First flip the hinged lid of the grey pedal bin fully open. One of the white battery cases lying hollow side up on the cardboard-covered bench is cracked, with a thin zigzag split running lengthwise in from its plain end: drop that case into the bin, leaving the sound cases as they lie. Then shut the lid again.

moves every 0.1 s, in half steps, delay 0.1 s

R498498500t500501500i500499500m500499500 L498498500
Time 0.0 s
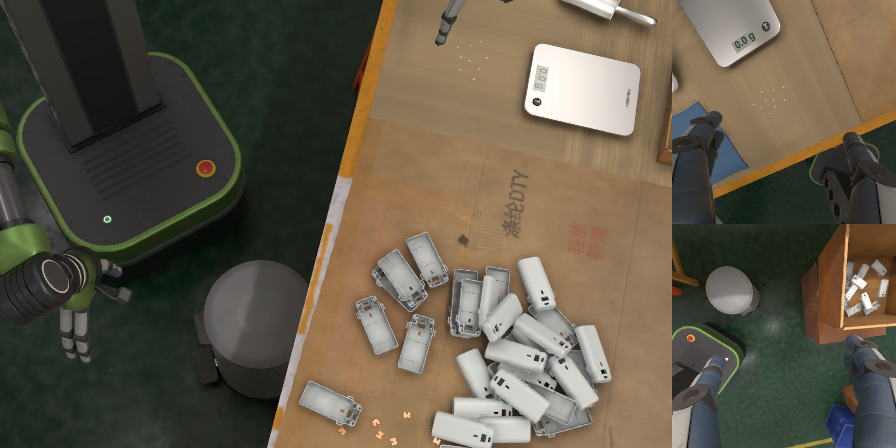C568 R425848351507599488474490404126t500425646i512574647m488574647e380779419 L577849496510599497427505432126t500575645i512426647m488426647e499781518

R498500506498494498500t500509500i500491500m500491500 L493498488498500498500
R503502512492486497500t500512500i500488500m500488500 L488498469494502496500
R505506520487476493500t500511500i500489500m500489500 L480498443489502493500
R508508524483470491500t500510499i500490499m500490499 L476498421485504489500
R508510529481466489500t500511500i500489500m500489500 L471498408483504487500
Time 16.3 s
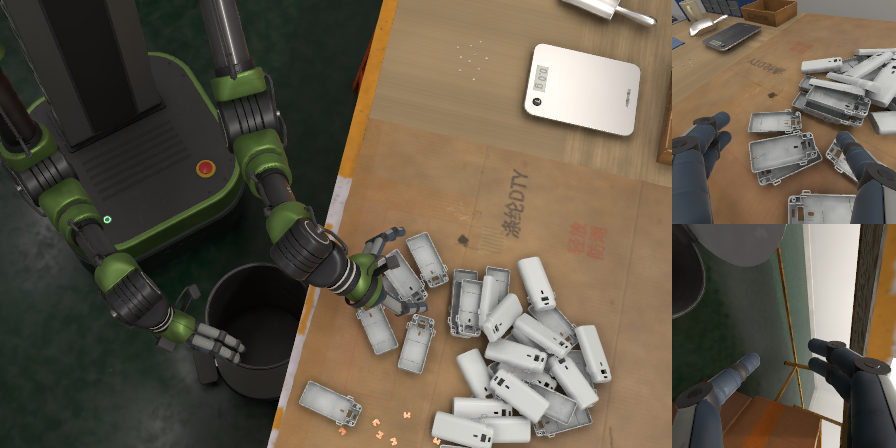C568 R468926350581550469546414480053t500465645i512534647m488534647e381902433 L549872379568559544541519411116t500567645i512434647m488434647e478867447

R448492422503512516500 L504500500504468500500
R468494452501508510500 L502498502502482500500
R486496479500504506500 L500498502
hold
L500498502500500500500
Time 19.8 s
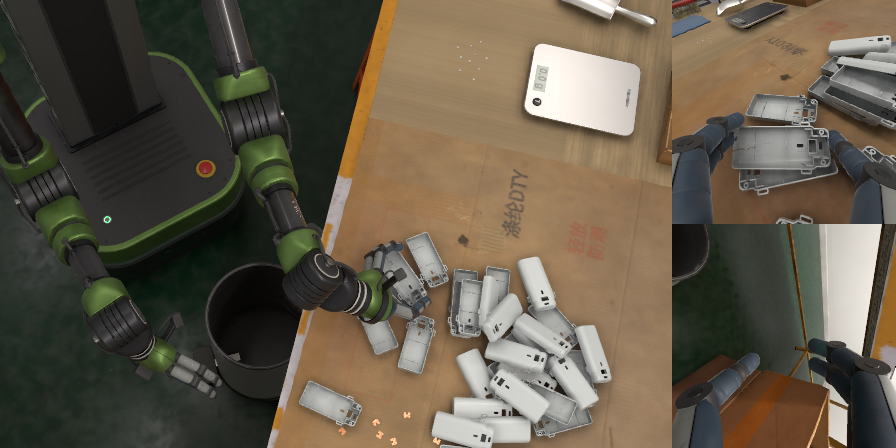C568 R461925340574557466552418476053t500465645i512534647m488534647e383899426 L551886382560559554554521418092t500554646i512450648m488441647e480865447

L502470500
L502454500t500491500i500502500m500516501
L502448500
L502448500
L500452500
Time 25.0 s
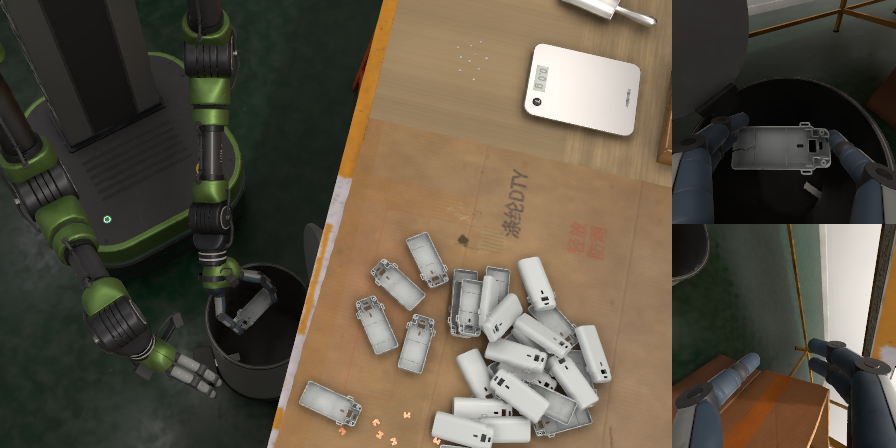C568 R461925340574557466552418476053t500465645i512534647m488534647e383899426 L480990396565557450432514428090t500554646i512454648m488441646e453908509

hold
L500496502t500493500m500512501
L500492502t500498500m500504501
L500490502t500501500i500499500m500499500
R500498506 L498484500t500502500i500497500m500498500
R510500527500498500500 L490466499t500503500i500496500m500497500
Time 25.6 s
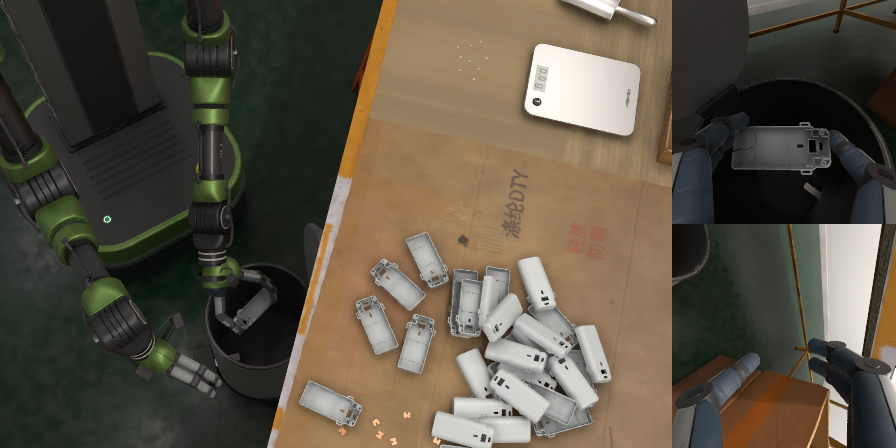C568 R461925340574557466552418476053t500465645i512534647m488534647e383899426 L480989396565557450432514428092t500556646i512454648m488440646e453909510

R520502555500494502500 L480442497t500504500i500495500m500496500
R532506584500490504500 L473416510t500512500i500482500m500489500
R540506603500488506500 L470402530t500516500i500478499m500489500
R543508617502488506500 L476412562i500481499
R545508619500488504500 L486432591m500498500
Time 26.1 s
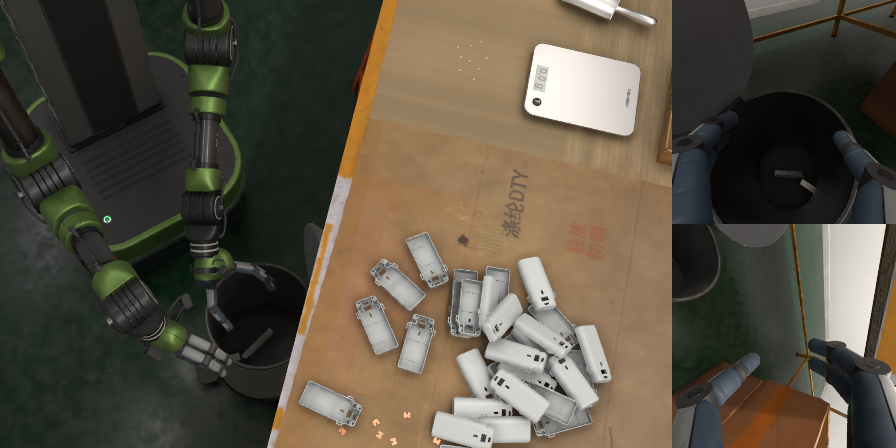C568 R466926355575559470555419478053t500465645i512534647m488534647e383902434 L475974399565557450432514428123t500570646i512434648m488427646e453909522

R545510619502486504500 L498462612i500496499
R545510619502486506500 L507480622
R545508619502486506500 L509490626
R545508619500486506500 L511494628
R545508619500486504500 L511494628
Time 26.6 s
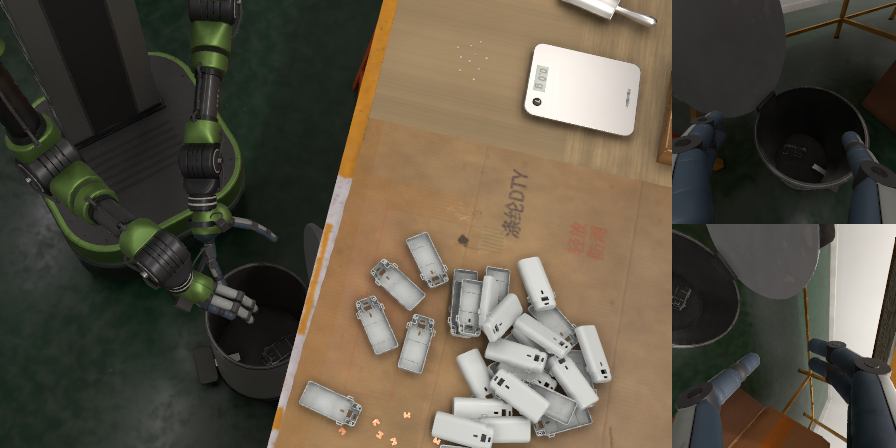C568 R477928381575563478560422483053t500465645i512534647m488534647e382905444 L475967423565557450432514428126t500574645i512427647m488427647e454905549

R545508619502486504500 L511494624
R545508619502488504500 L510494608
R545508617502486506500 L508496586
R543510617502486506500 L506498552
R542508615502486506500
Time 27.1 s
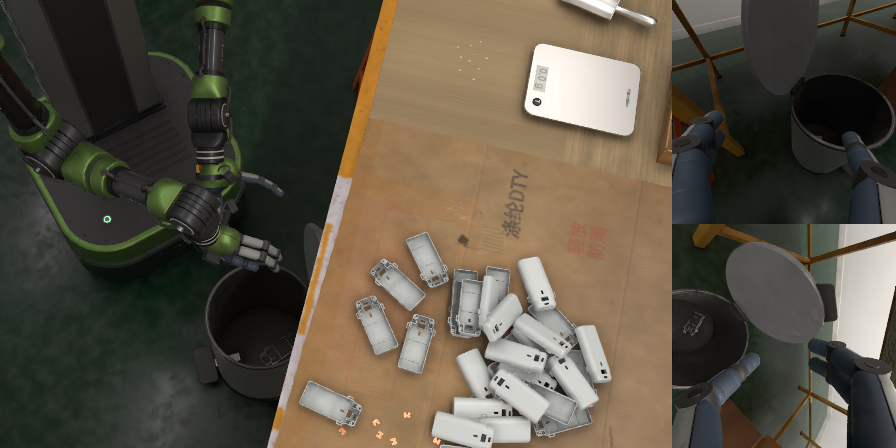C568 R487931407574566486565425488053t500465645i512534647m488534647e384905451 L477966447565557450432514428126t500574645i512427647m488427647e452897568

R537508602502488504500 L500498506
R530504580
R518502549500494502500
hold
hold
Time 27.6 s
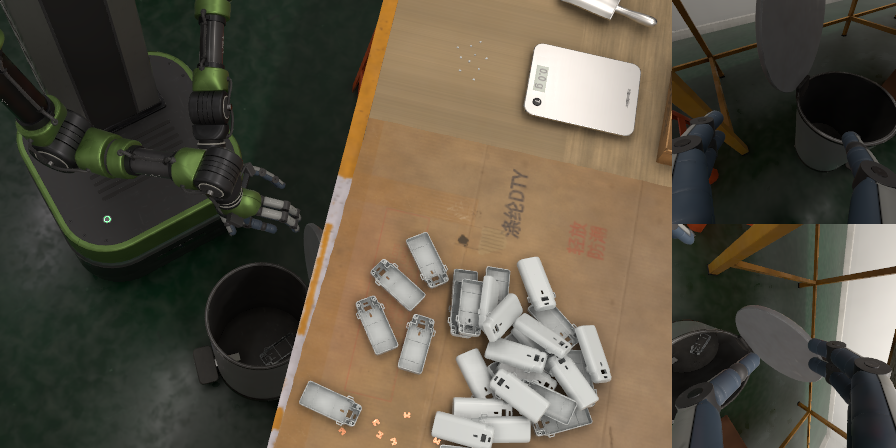C568 R494932425573568491568427492053t500465645i512534647m488534647e387905454 L478966448565557450432514428126t500574645i512427647m488427647e452897568

hold
hold
hold
R525502508
R551506514
R575510517502500500500
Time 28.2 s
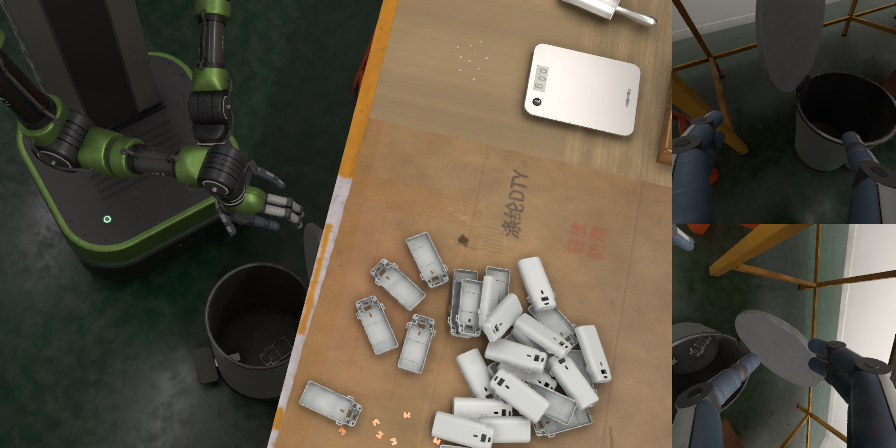C568 R498933426573568491568427493053t500465645i512534647m488534647e390904453 L478966448565557450432514428126t500574645i512427647m488427647e452897568

R579510508
R565508483
R547504455
R529502432
R517500425
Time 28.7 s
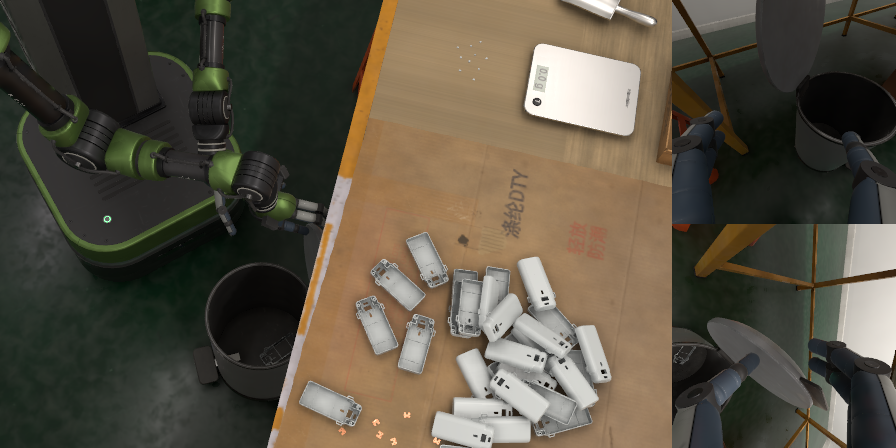C568 R512935421572568492568427492053t500465645i512534647m488534647e402898449 L478966448565557450432514428126t500574645i512427647m488427647e452897568

R491500434
R466498446
R443500458500500498500
R431502461
R421506462500502494500
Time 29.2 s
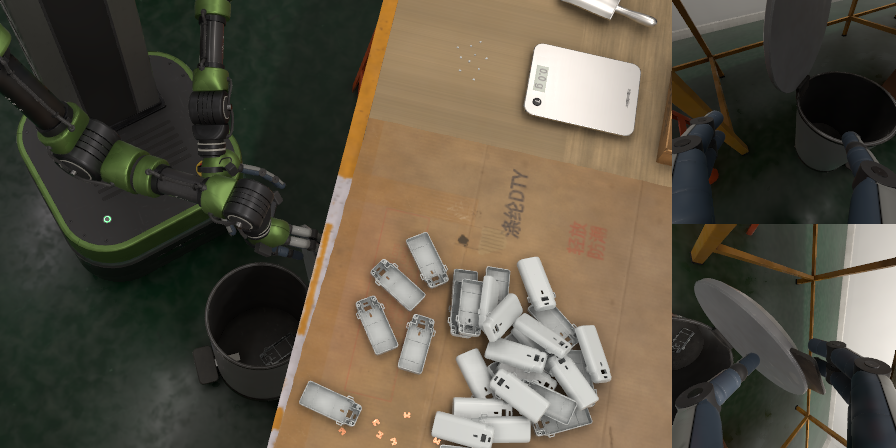C568 R505935409573568492567427492053t500465645i512534647m488535647e398899446 L478966448565557450432514428126t500574645i512427647m488427647e452897568

R411510460500502494500
R405518463497500492500
R403524463497500492500
R403534465499500492500
R401544465499500492500
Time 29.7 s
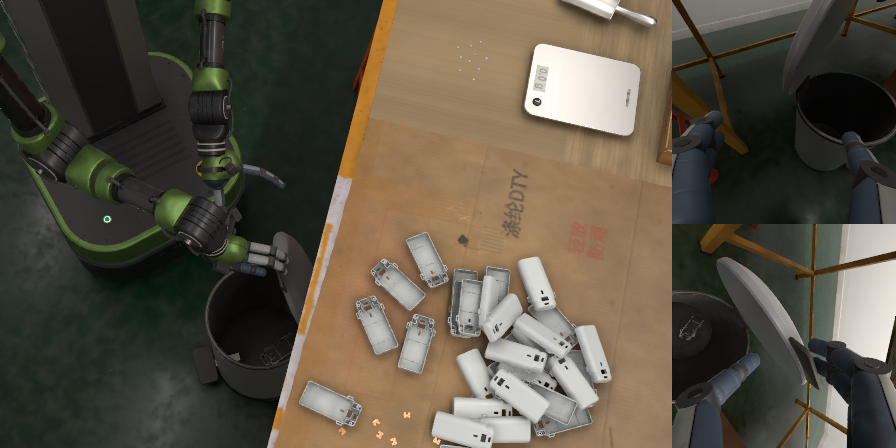C568 R485939401577564492563423493053t500465645i512534647m488535647e381906449 L478966448565557450432514428126t500574645i512427647m488427647e452897568

R399556465499500490500
R397568465499500490500
R401580463499502490500
R411590462497502492500
R427602459498502494500
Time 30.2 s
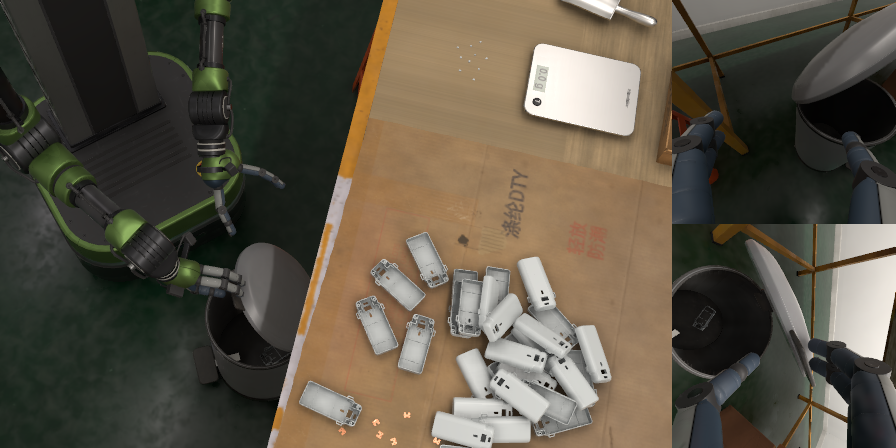C568 R463955393581558491558419493053t500465645i512534647m488535647e366909456 L478966448565557450432514428126t500574645i512427647m488427647e452897568

R443610458
R459616465
R470614476
R481600489
R486584495
